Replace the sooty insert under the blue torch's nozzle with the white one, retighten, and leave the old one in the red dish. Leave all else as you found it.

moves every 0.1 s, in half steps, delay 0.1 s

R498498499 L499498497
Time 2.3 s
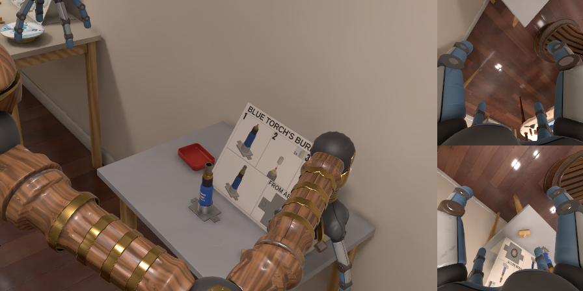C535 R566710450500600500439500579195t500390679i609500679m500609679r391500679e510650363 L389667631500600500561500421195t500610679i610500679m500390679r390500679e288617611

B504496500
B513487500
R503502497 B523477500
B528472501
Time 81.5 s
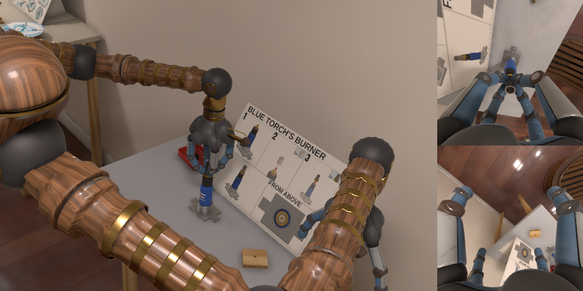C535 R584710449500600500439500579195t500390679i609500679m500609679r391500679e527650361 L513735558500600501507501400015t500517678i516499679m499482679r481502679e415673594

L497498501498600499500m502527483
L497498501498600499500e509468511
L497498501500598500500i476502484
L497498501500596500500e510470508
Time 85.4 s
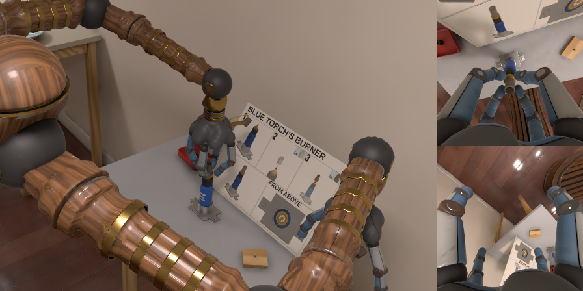C535 R584710449500600500439500579195t500390679i609500679m500609679r391500679e527650361 L513735558500600500593500464032t500526679i526500678m500474679r475500679e422637603

L497498501500428500500e495536496
L497498501501408498500
L496500501501406498500
L496498499500406500500
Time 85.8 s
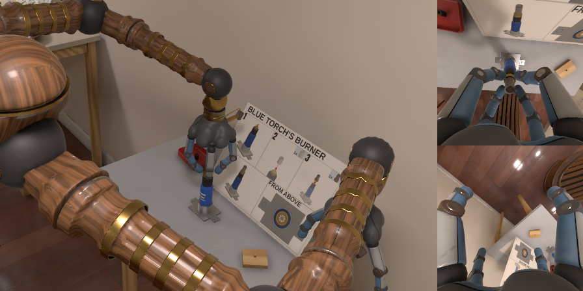C535 R584710449500600500439500579195t500390679i609500679m500609679r391500679e527650361 L513735558500600500598500517032t500526679i526500678m500474679r475500679e420643603

L497498497500404500500
L498498499500404500500e502518494
L497500501500406500500
L497498501500406500500
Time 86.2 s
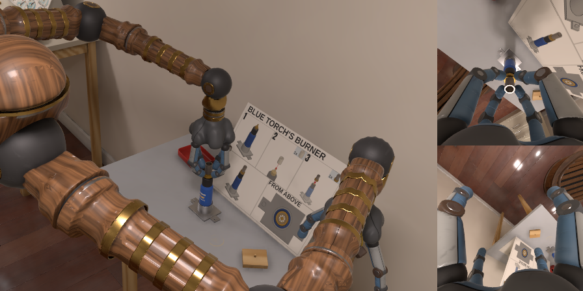C535 R584710449500600500439500579195t500390679i609500679m500609679r391500679e527650361 L513735558500600500569500573032t500526679i526500678m500474679r475500679e420647602

L496498499500406500500e500520494
L496498499500406500500
L496498501500404500500
L497500501500404500500e501524492
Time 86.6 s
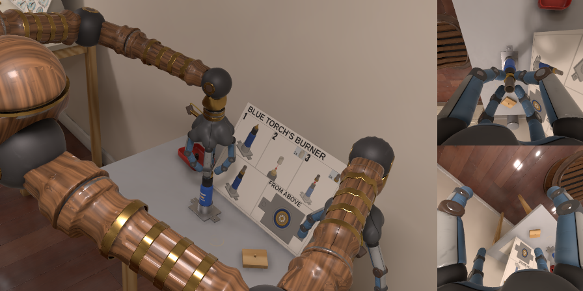C535 R584710449500600500439500579195t500390679i609500679m500609679r391500679e527650361 L513735558500600500494500600032t500526679i526500678m500474679r475500679e418653602

L497500501500406500500
L498498499500406500500e501522490
L496498499500404500500
L496498501500404500500e501524490
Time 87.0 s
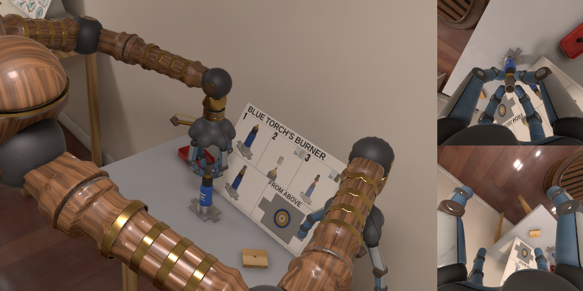C535 R584710449500600500439500579195t500390679i609500679m500609679r391500679e527650361 L513735558500600500436500577032t500526679i526500678m500474679r475500679e418657601

L496500501500406500500
L497498501500408500500e503518491
L498500499500412500500e504508493
L497498501501414498500
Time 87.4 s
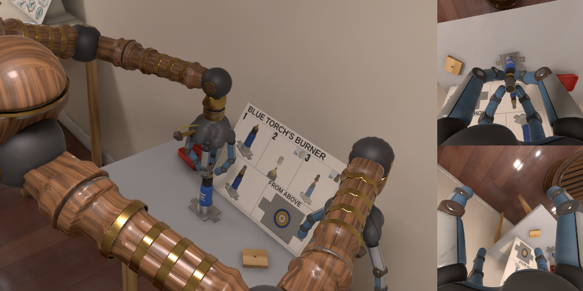C535 R584710449500600500439500579195t500390679i609500679m500609679r391500679e527650361 L513735558500600500401500515032t500526679i526500678m500474679r475500679e417662599

L496498501500412500500e501520490
L496498499500408500500
L498498499500406500500
L496500499500404500500e501530484
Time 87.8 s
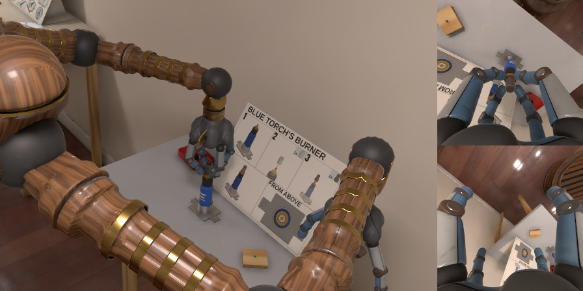C535 R584710449500600500439500579195t500390679i609500679m500609679r391500679e527650361 L513735558500600500419500442032t500526679i526500678m500474679r475500679e416668597

L496498501500402500500
L498498499501400498500e502530482
L497498501500400500500t500497500i498500500m500503500r503500500
L496498499500402500500t500496500i496500500m500504500r504500500e503532478
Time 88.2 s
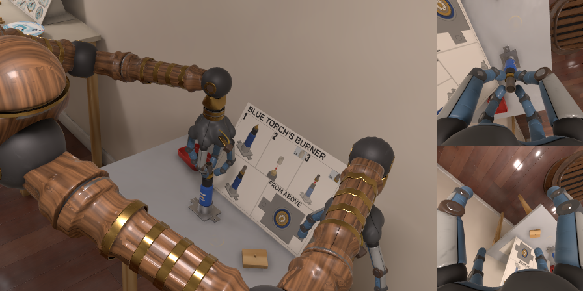C535 R584710449500600500439500579195t500390679i609500679m500609679r391500679e527650361 L513735558500600500481500402032t500526679i526500678m500474679r475500679e415675593

L496500499500402500500t500496500m500505500r504500500
L498500499502400501500t500496500i496500500m500505500r505500500e504530474
L496500501502402501500t500496500i496500500m500505500r505500500
L496500501501462498500t500496500i496500500m500505500r505500500
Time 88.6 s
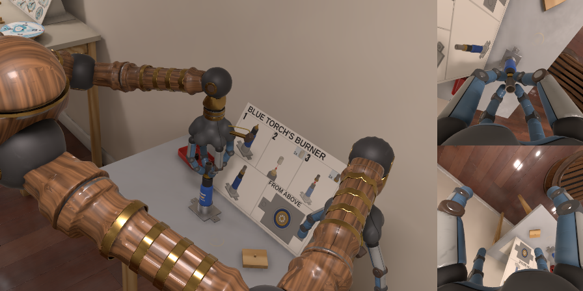C535 R584710449500600500439500579195t500390679i609500679m500609679r391500679e527650361 L513735558500600500554500416021t500520679i522500679m500479679r479500679e414683588

L498500499501544498500t500495500i495500500m500505500r500500499e507480511
L497498501502588501500t500501500i495500500m500501499
L497500501500600500500t500497498i495500497m501507496r507499497e509460522
L497500501500600500500t500489494i487500492m502517491r518499492
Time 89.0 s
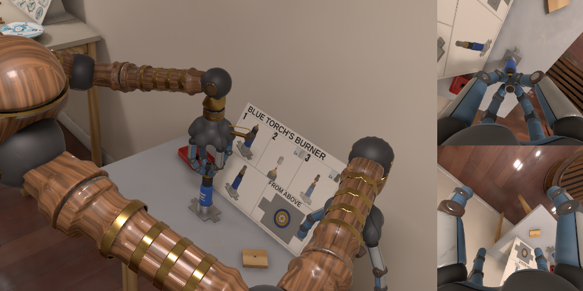C535 R584710449500600500439500579195t500390679i609500679m500609679r391500679e527650361 L513735558500600500534500406018t500519680i519500680m499481680r480501679e415679590

L497498501500600500500t500483490i478500485m502525485r526499485e506464519
L497498501498600499500t500482489i476500485m502526484r528499483
L497498501498600499500e508464515
L497498501500600500500m501525484r526500484
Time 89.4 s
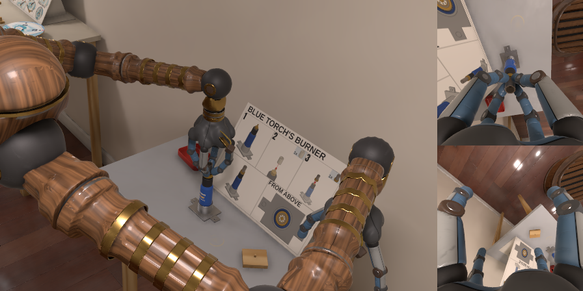C535 R584710449500600500439500579195t500390679i609500679m500609679r391500679e527650361 L513735558500600500450500413014t500517678i517501678m500483679r483500678e415670596

L498498499500598500500m500525484e509466511
L498498499500596500500
L498498499500594500500e509468510
L497498501498594499500
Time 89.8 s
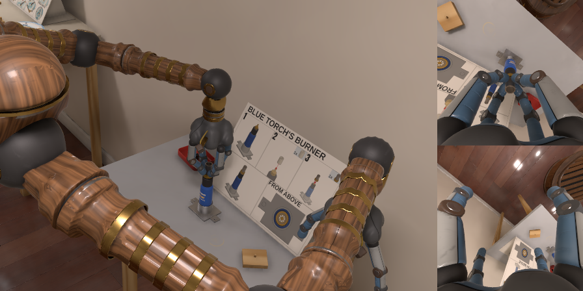C535 R584710449500600500439500579195t500390679i609500679m500609679r391500679e527650361 L513735558500600501405500470014t500517678i517501678m500483678r483500678e417663599

L497498501498596499500
L497498501500596500500e511472504
L498498499500594500500
L498498499500594500500
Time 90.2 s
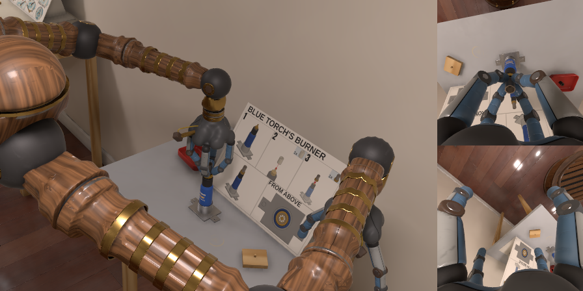C535 R584710449500600500439500579195t500390679i609500679m500609679r391500679e527650361 L513735558500600500406500533014t500517678i517501678m500483678r483500678e417659600

L498498499500596500500e512474502
L497498501500596500500
L497498501500594500500
L497498501500594500500e510476501
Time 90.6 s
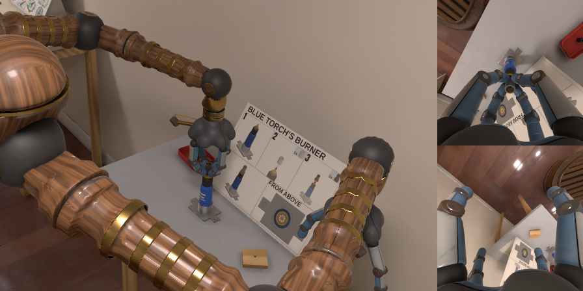C535 R584710449500600500439500579195t500390679i609500679m500609679r391500679e527650361 L513735558500600500451500587014t500517678i517501678m500483678r483500678e418653601

L498498499500596500500
L498498499500596500500i476499484m499525484r525502484
L497498501500594500500e509482499
L497498501501594498500
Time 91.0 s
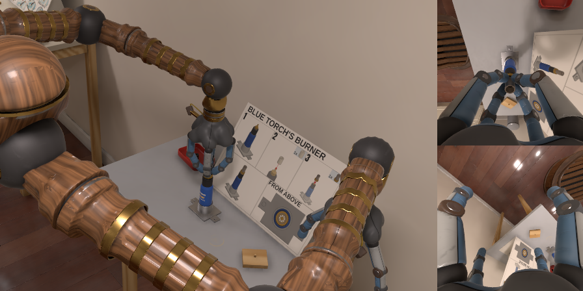C535 R584710449500600500439500579195t500390679i609500679m500609679r391500679e527650361 L513735558500600500530500595014t500517678i517501678m500483678r483500678e420647602

L498498499501596498500e509482499
L498498499500596500500e513470498
L497498501500594500500e513468498
L497498501500594500500
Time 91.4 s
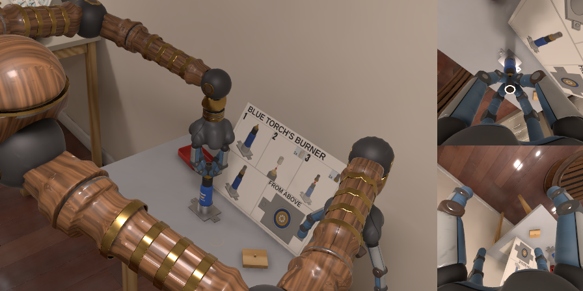C535 R584710449500600500439500579195t500390679i609500679m500609679r391500679e527650361 L513735558500600500581500558014t500517678i517500678m500483678r483500678e421643603

L497498501500596500500t500488494i484499491m500517491r517501491e509486497
L497498501500596500500t500497499i496500498m500504498r504500498
L497498501501590498500t500501500i501500500m500499500r499500500
L497498501501558498500t500501500i501500500
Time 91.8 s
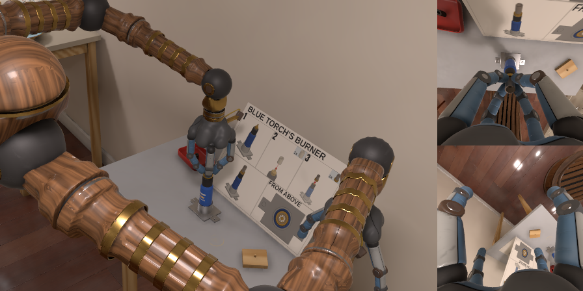C535 R584710449500600500439500579195t500390679i609500679m500609679r391500679e527650361 L513735558500600500599500490016t500518679i518500678m499482679r482500679e422639603

L497498501500522500500t500502499i502501499m501499499r499500499
Lt500502499i502501499m501499499r499500499
Lt500506500i506500500m501494499r494500499
Lm501493500r493500500
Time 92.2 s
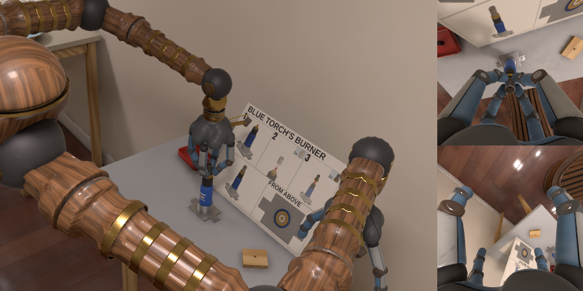C535 R584710449500600500439500579195t500390679i609500679m500609679r391500679e527650361 L513735558500600500593500464021t500520678i520501678m499479679r480501679e422639603

Lm501495500r495500500
L496500499500494500500i502500501m500498501e506498496
L496500499500462500500e501512496
L498498499500426500500m500501500e493544496
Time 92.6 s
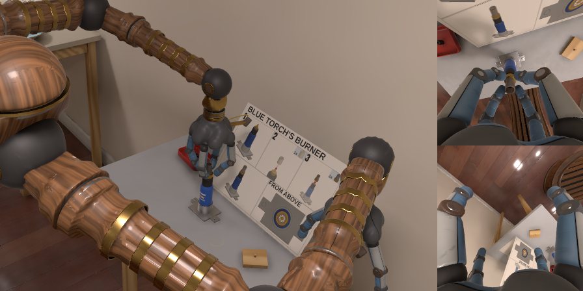C535 R584710449500600500439500579195t500390679i609500679m500609679r391500679e527650361 L513735558500600500595500469032t500525679i526500679m500473679r474501678e422639603

L496498501500410500500
L496498501500406500500
L498498499501404498500
L498500499501404498500e500520494
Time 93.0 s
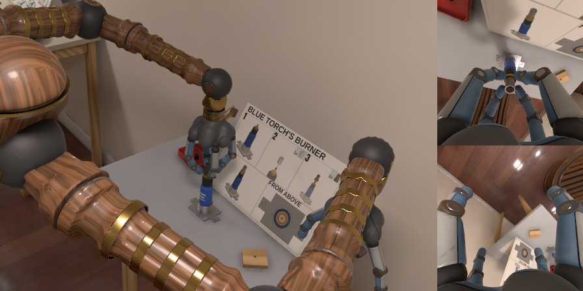C535 R584710449500600500439500579195t500390679i609500679m500609679r391500679e527650361 L513735558500600500596500528031t500525679i526500679m500474679r474501678e420646603

L496498499500406500500
L496498501500406500500e503520492
L496500501500406500500
L497498501500404500500e503520492
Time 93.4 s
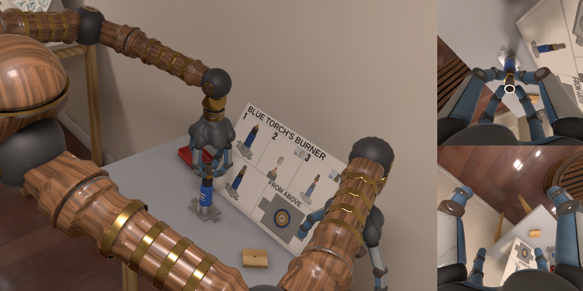C535 R584710449500600500439500579195t500390679i609500679m500609679r391500679e527650361 L513735558500600500553500585031t500525679i526500679m500474679r474501678e419650602

L498498499500404500500
L498498499500406500500
L496500499500406500500e501522492
L496500501500406500500
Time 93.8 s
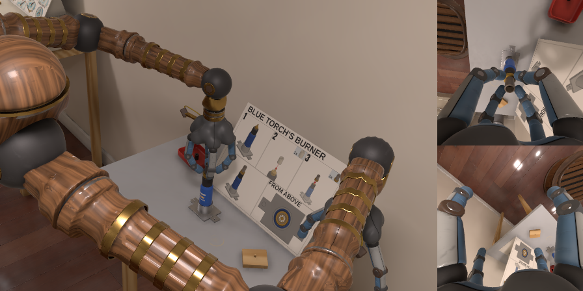C535 R584710449500600500439500579195t500390679i609500679m500609679r391500679e527650361 L513735558500600500474500597031t500525679i526500679m500474679r474501678e418656601

L497498501500406500500
L497498501500404500500e502524488
L496498501500408500500
L496498499500414500500e503510492
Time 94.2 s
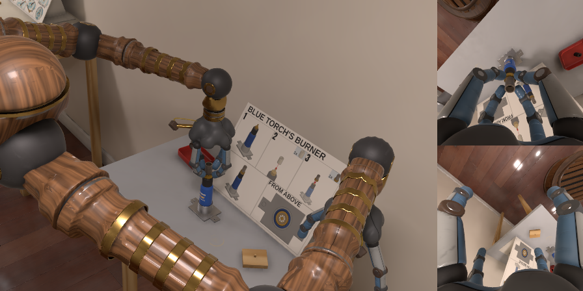C535 R584710449500600500439500579195t500390679i609500679m500609679r391500679e527650361 L513735558500600500422500562031t500525679i526500679m500474679r474501678e417661599

L496500499500414500500e504506495
L497498501501410498500
L497498501500408500500
L498498499500404500500e501528484
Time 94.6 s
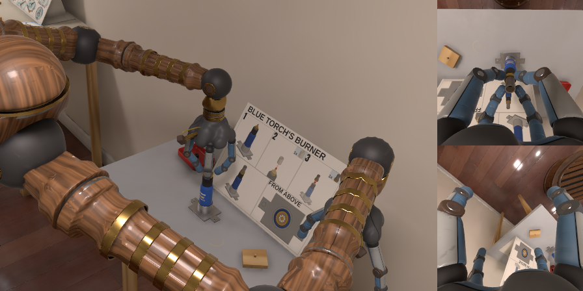C535 R584710449500600500439500579195t500390679i609500679m500609679r391500679e527650361 L513735558500600500400500499031t500525679i526500679m500474679r474501678e416664598

L496500499500402500500
L496500501500402500500e501530484
L496500499501400498500
L497496501501400498500e502530482
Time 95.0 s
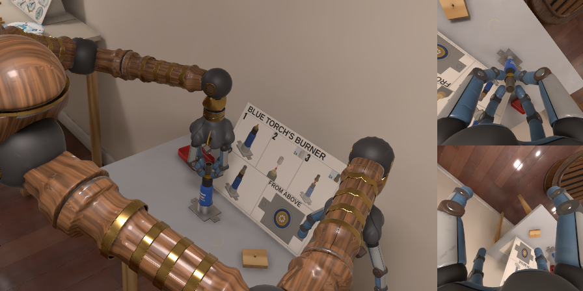C535 R584710449500600500439500579195t500390679i609500679m500609679r391500679e527650361 L513735558500600500434500425031t500525679i526500679m500474679r474501678e415673594

L498498499500402500500
L496498499500402500500t500496500i495500500m500504500r503499501e504530476
L496500499500400500500t500495500m500505500r504499501
L497500501501400498500t500495500i495500500m500505500r505500500e503532473
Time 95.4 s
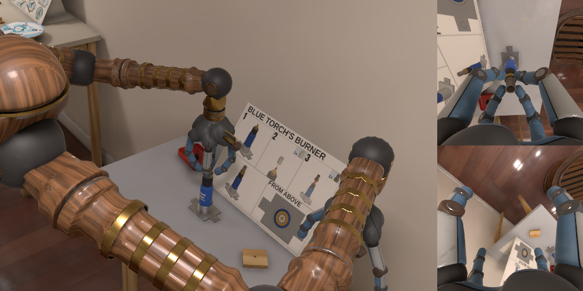C535 R584710449500600500439500579195t500390679i609500679m500609679r391500679e527650361 L513735558500600500504500400027t500523679i524500679m500476679r475500679e414681590

L496500501500402500500t500495500i494500500m500505500r506500500
L496498501500412500500t500495500i494500500m500505500r506500500
L498500499502478501500t500499500i494500500m500505500r506500500e506502494
L498500499503558499500t500497498i495499497m500505497r505500497
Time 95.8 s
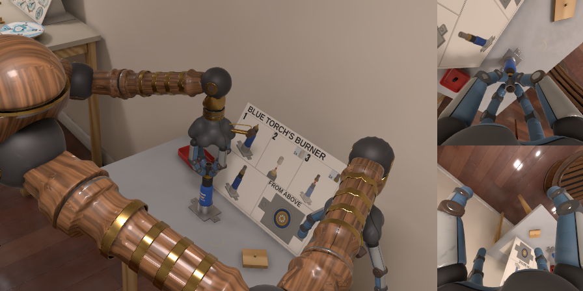C535 R584710449500600500439500579195t500390679i609500679m500609679r391500679e527650361 L513735558500600499562499422019t500519680i519500680m500480680r480500680e414687585

L497500501501596498500t500490494i485500491m500515491r514500491e506462527
L497500501500602500500t500484491i477501485m501523485r524499485
L497498501500600500500t500482489i474502483m501526483r526498483e509460522
L497498501500600500500t500483490i475502484m502525484
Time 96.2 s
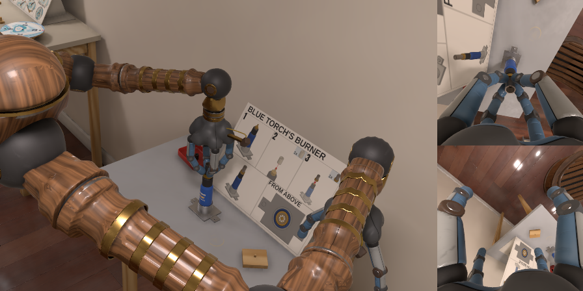C535 R584710449500600500439500579195t500390679i609500679m500609679r391500679e527650361 L513735558500600500509500400015t500517678i517499678m499482678r481502679e414680590

L497498501500600500500r526497484e508462520
L497498501500600500500i476503485m503525485
L497498501500600500500m504525485r526496484e509464516
L497498501500598500500
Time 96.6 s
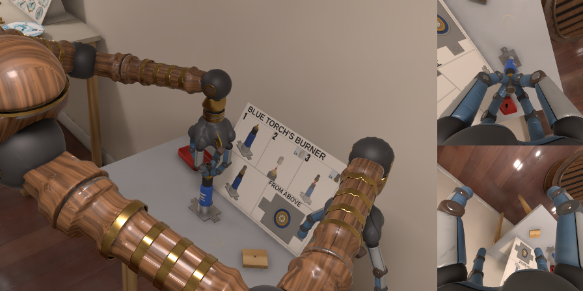C535 R584710448500600500439500579195t500390679i609500679m500609679r391500679e527650361 L513735558500600501431501428014t500517678i516499678m498483678r482502678e415670596

L497498501500598500500e509466511
L497498501500598500500
L499498502500596500500e509468510
L499498502500594500500
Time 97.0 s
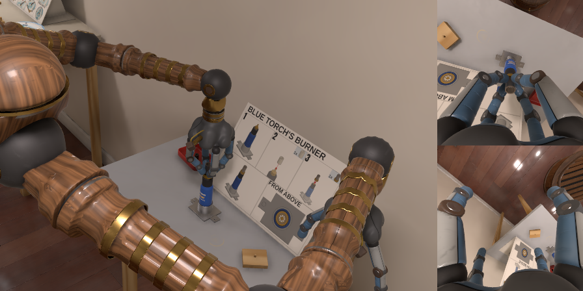C535 R584710449500600500439500579195t500390679i609500679m500609679r391500679e527650361 L513735558500600501401500486014t500517678i516499678m499483678r482501678e416665598

L499498502500594500500i476504484r525495484
L499498502500596500500e511470506
L499498502500596500500
L499498502500594500500
